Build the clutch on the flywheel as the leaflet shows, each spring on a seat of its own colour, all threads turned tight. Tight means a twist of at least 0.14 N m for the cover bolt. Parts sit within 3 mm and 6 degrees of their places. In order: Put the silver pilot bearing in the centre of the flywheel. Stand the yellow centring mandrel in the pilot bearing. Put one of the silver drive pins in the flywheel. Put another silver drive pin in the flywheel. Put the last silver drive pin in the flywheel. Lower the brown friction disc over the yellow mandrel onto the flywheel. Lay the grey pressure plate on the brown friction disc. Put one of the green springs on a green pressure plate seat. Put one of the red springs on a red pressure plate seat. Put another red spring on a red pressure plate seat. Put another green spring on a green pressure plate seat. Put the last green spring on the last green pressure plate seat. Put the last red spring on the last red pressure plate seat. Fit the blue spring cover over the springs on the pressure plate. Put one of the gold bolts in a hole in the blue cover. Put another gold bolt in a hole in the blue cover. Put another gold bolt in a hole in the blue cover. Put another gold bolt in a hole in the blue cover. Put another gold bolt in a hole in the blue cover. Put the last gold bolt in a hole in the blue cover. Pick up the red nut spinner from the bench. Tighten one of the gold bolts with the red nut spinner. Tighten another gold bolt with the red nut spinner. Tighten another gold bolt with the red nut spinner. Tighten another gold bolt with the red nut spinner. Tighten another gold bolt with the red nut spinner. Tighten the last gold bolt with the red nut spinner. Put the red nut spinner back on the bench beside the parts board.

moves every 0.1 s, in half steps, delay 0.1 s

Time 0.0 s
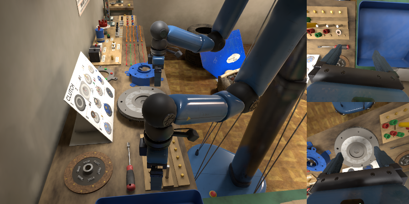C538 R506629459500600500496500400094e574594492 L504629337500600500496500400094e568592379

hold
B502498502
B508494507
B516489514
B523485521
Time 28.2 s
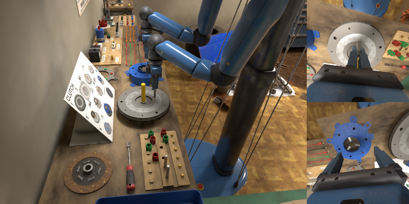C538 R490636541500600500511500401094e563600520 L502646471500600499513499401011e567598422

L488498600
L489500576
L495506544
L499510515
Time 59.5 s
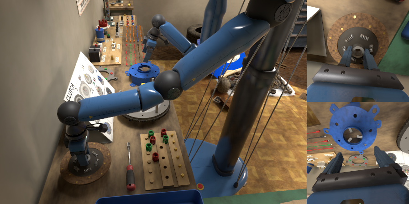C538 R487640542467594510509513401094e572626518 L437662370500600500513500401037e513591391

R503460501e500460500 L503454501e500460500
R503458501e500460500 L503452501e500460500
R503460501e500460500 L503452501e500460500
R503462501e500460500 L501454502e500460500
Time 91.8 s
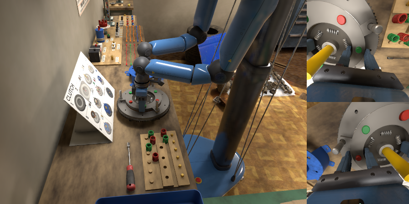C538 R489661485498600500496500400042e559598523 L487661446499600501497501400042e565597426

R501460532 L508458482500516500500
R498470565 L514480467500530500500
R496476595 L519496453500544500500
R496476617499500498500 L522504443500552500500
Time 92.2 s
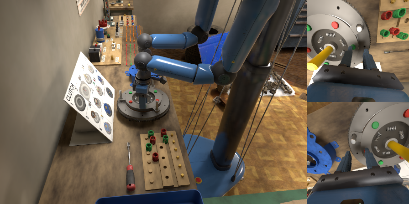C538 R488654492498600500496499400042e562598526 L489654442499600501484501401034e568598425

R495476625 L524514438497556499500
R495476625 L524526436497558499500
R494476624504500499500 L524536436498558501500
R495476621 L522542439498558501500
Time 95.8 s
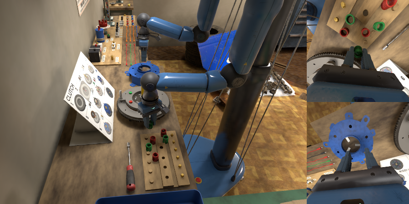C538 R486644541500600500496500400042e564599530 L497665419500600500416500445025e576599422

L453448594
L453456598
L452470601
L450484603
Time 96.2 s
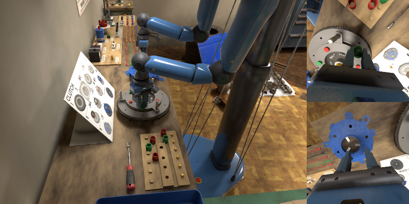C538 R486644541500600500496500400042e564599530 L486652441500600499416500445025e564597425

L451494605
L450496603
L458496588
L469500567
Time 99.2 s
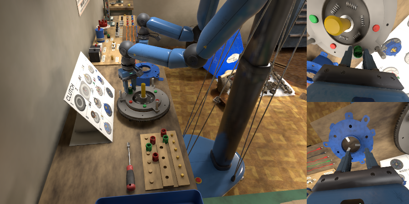C538 R486644541500600500496500400042e564599530 L470656473500600500416500445034e542588440

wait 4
L502486499
L502472499
L501464497
L503462490
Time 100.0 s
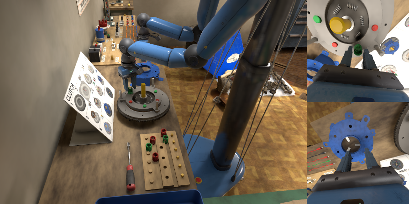C538 R486644541500600500496500400042e564599530 L470652473500600500416500445034e543588440

L512460464
L523464434
L537490410
L549520395
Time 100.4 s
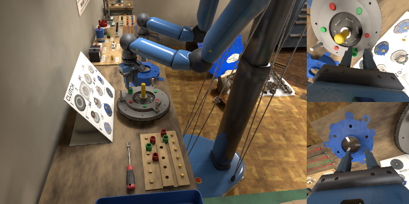C538 R486644541500600500496500400042e564599530 L474644463500600500416500445034e547591436

L558538391
L564546396
L571550404
L578552412
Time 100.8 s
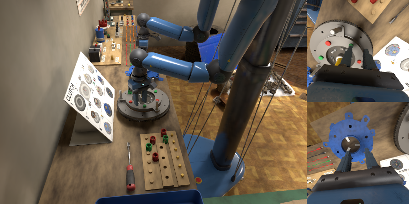C538 R486644541500600500496500400042e564599530 L487653440500600501416500445034e563597426

L588552419
L590550427
L581544441
L565538457
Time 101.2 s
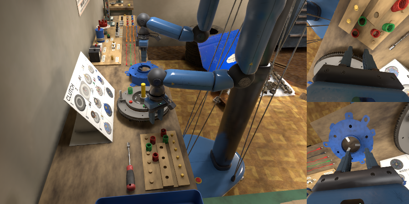C538 R486644541500600500496500400042e564599530 L506664423500600501416501445034e584599422

L538528476
L512518491
L500510500
hold
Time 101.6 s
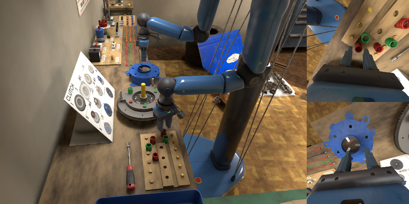C538 R486644541500600500496500400042e564599530 L514669418500600500416500446034e592598423

hold
hold
hold
L500514500
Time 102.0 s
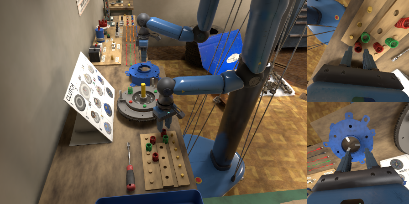C538 R486644541500600500496500400042e564599530 L513669418500600500416500445034e592598423

L499528498
L499532498500502500500
R500500500 L498530501
L498518501
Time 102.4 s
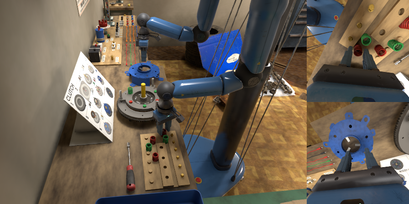C538 R486644541500600500496500400042e564599530 L513675418500600500416500446034e591598423

hold
hold
L500500500501500502480
hold
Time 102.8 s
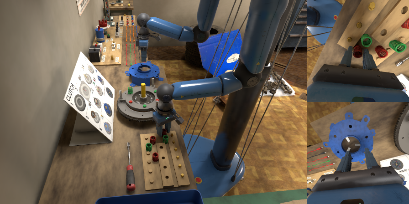C538 R486644541500600500496500400042e564599530 L513677418500600500416500446034e590598423

hold
hold
hold
hold
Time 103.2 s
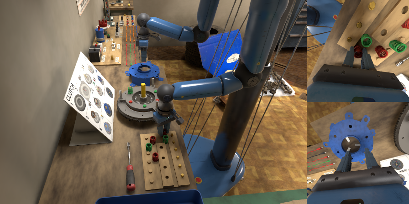C538 R486644541500600500496500400042e564599530 L513677418500600500416500446024e591598423

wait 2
L502480499
L500462500
L500456500
L502454506
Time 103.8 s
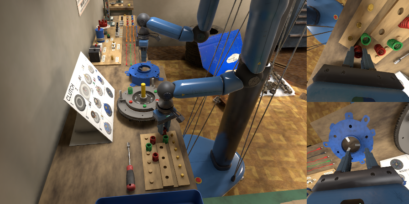C538 R486644541500600500496500400042e564599530 L513673418499600500416500446024e592598423

L507454530
L512454555
L514448578
L515442594
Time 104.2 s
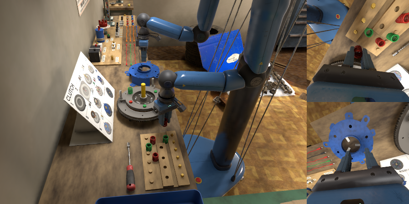C538 R486644541500600500496500400042e564599530 L514663425499600500416499446024e594598422

L508448604
L495460608
L479476612
L466490612
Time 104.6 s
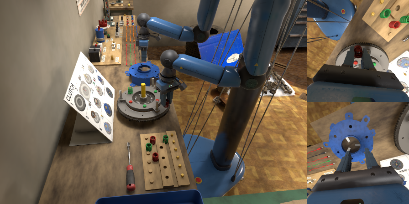C538 R486644541500600500496500400042e564599530 L516652447499600500416499446024e590598419

L448496608
L432498599
L418496590
L412496579
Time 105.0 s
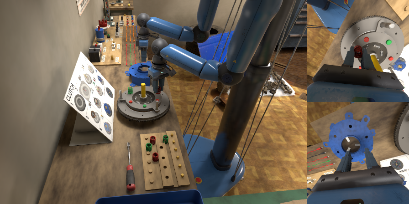C538 R486644541500600500496500400042e564599530 L505650470500600500416500446024e572598428

L421498563
L439500543
L464506524
L488510509
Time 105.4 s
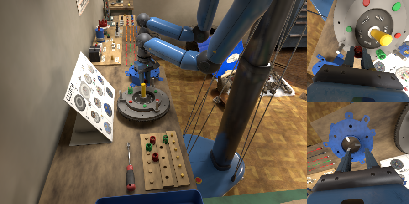C538 R486644541500600500496500400042e564599530 L488650484500600500416500446024e555593440

hold
L502502499
hold
hold
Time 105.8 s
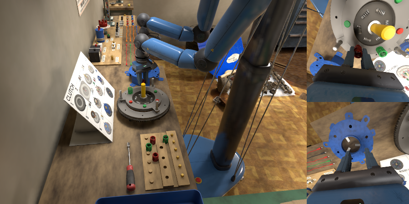C538 R486644541500600500496500400042e564599530 L486652485500600500416500446024e553592441

hold
hold
hold
hold
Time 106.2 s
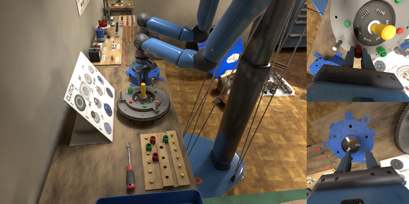C538 R486644541500600500496500400042e564599530 L486652485500600500416500446024e553592441

L502502499
L500508500
L500510500
L500508500
L500508500
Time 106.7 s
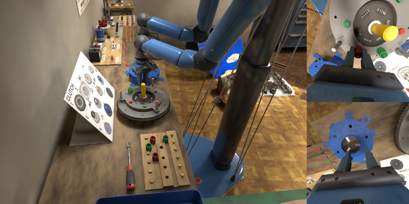C538 R486644541500600500496500400042e564599530 L486653485500600500416500446024e553592441

L500508500
L500508500
L502508499
L500506500
